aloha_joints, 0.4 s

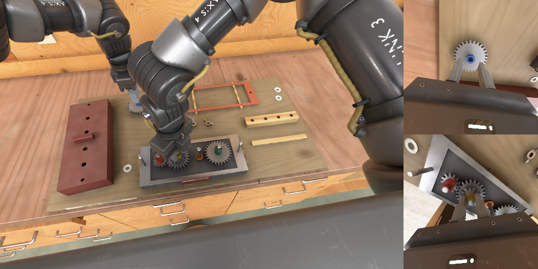R joints 116 -10 -118 115 -50 10 -15, 374 21 92, 0 0 -100, 73 -68 0, 21. L joints 104 7 -126 67 -63 26 -118, 635 148 89, 0 0 -100, -100 -1 0, 35. Torso joints 806. Base. Head -9 57. Camera 120 -11 568, 54 -9 -84, -16 -99 0
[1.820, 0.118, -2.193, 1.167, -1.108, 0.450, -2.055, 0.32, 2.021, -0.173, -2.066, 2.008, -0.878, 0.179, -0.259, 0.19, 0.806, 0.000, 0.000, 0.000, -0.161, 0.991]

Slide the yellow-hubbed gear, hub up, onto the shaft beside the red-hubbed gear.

[1.777, 0.115, -2.203, 1.151, -1.081, 0.423, -2.055, 0.32, 2.023, -0.170, -2.064, 2.013, -0.878, 0.178, -0.256, 0.00, 0.806, 0.000, 0.000, 0.000, -0.160, 0.990]
